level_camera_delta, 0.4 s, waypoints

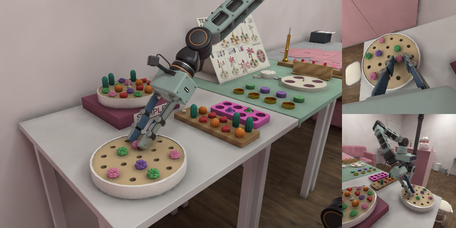R -79 322 577, -54 69 -48, -67 0 74, 31. Camera 377, -1 41 91, 100 2 0

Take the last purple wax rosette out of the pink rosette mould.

R520460520512499487500
